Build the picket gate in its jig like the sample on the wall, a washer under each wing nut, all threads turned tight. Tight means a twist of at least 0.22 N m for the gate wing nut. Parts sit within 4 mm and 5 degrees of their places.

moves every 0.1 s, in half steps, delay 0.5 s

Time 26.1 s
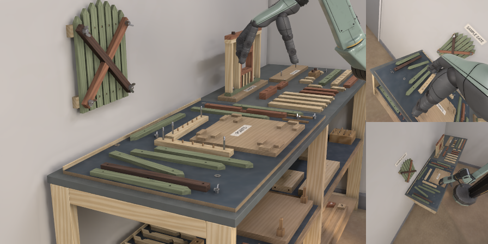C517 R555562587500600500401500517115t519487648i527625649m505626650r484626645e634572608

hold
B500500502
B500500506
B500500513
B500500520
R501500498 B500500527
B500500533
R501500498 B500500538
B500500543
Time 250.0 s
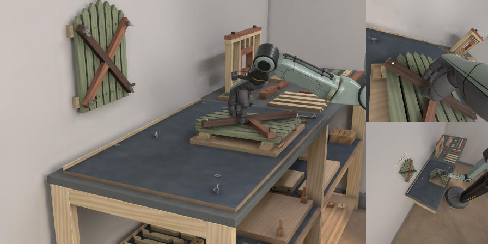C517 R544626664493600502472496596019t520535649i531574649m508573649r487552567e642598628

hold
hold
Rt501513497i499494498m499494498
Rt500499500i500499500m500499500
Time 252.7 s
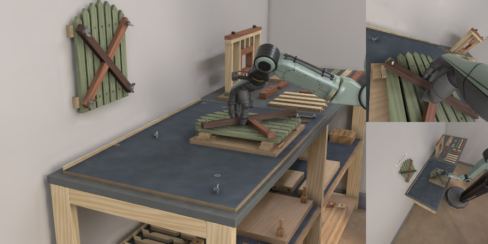C517 R544626664493600502472496596038t519526649i531583649m508583650r487548580e643598628

Rt500506500
Rt500506499i500496500m500494499
Rt500501500i500494500m500494500
Ri500494500m500495500
Ri500495500m499500500
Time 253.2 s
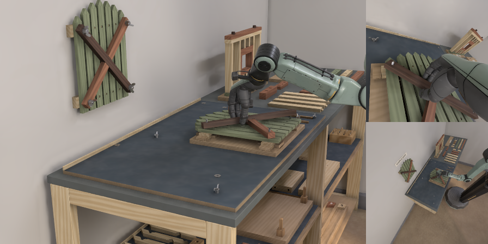C517 R544626664493600502472496596033t520530649i531583649m508582650r487548580e642598628

Rt500501499i500494499m500501499
Rt500508498i499497499m500495498
Rt501518495i499493498m500490497r500500497
R500500498t502527492i498489496m499486495r500500496
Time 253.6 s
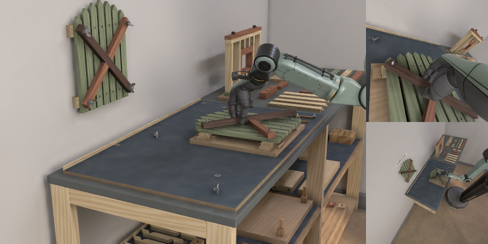C517 R544626664493600502472496596023t520534649i531577650m508575650r487548580e642598628

Rt503528491i498487496
Rm499487494r500500496
Rt503526491
Rr500500497
Rr500501497
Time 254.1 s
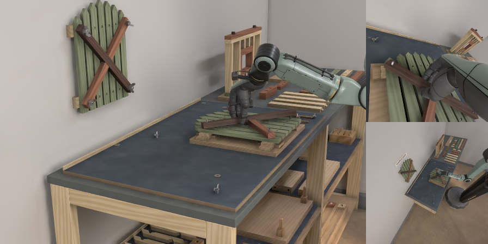C517 R544626664493600502472496596021t520534649i531575650m508574650r487548579e642598628

hold
Rm499486494r500501497
R500496500500500502500
R502492500503500503500r500501497
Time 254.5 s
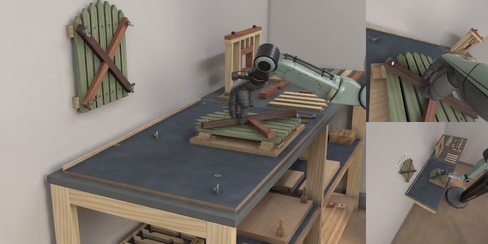C517 R544626664493600502472496596019t520536649i531574650m508574650r487548574e642598628

R502488500503500505500
R502488500
R502490500501500504500r500502499
R502490500501500504500
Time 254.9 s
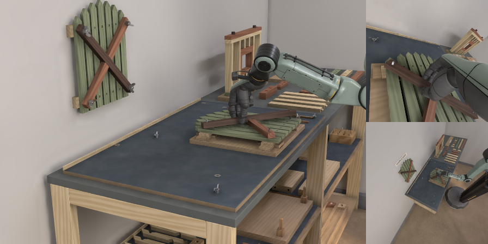C517 R544626664493600502472496596019t520536649i531574650m508574650r487549571e642598628

R500496500
R500502500
R500508500
R500510500
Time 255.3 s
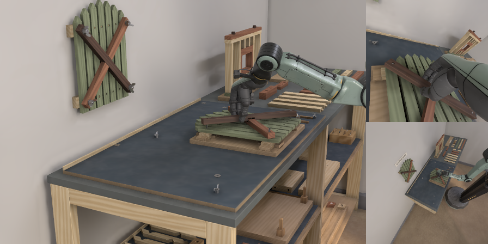C517 R545624664490599504472494596019t520536649i531574650m508574650r487550568e644598627

hold
hold
hold
R500504500504500499500
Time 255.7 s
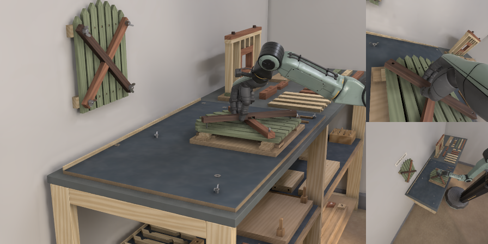C517 R545623664488599504472493596019t520536649i531574650m508574650r487552567e645598627

R500506500505500497500
R500504498
R500502498502500500500
hold
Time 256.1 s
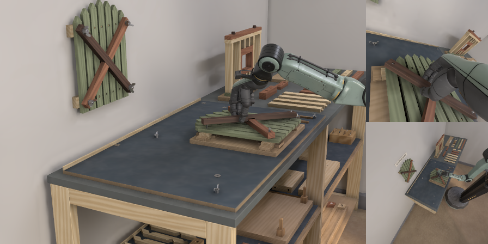C517 R545625664488599504472493596019t520536649i531574650m508574650r487552567e645598627

R500500498
R500502498
hold
R500506500
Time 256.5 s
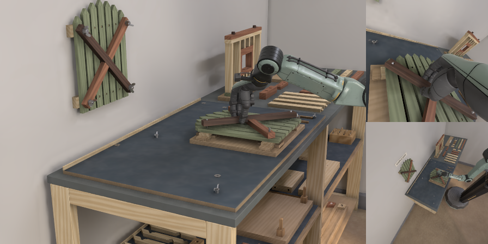C517 R545626664490599506472491595019t520536649i531574650m508574650r487552567e645598627

R500508500
R500510500
R500512500
hold
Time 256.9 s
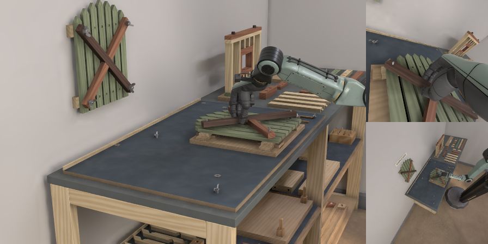C517 R545626664490599507471490595019t520536649i531574650m508574650r487552567e645598627

hold
R502506501500500502500
R504502501501500506500
R504498499502500508500
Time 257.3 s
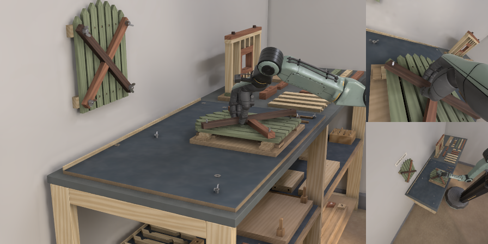C517 R544626663489599507471490595019t520536649i531574650m508574650r487552567e645598627

R502494500502498508500
R500498502
hold
hold
